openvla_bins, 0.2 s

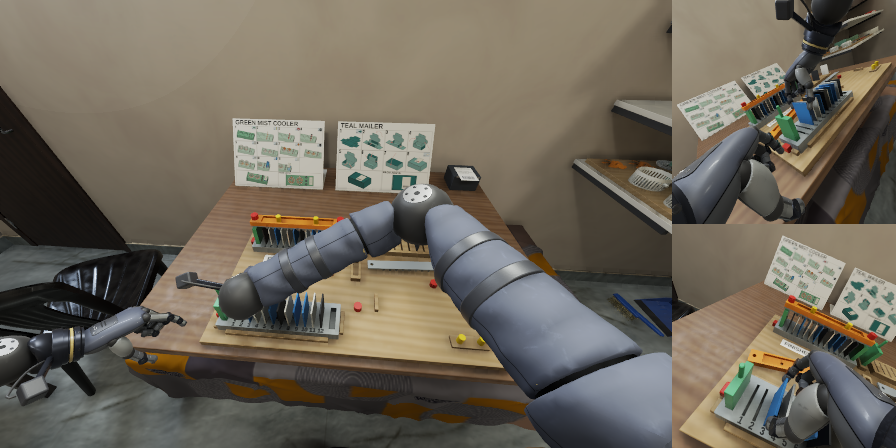R -212 181 597, -29 71 65, 8 -66 75, 34, tips 15 12 124, 15 78 125, 6 44 63, -10 42 56, -22 42 51. L -379 258 546, 42 61 67, -52 77 -38, 47, tips 15 -4 124, 15 -88 126, 6 -43 74, -10 -40 66, -22 -39 59. Base. Head -10 41. Camera 1436, 0 -75 -66

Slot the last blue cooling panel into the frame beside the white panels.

128 131 130 128 128 128 51 128 128 128 128 128 128 128 128 128 128 128 128 128 128 128 128 128 128 128 128 128 124 128 128 128 128 128 128 128 128 128 128 128 128 128 128 128 128 128 128 128 128
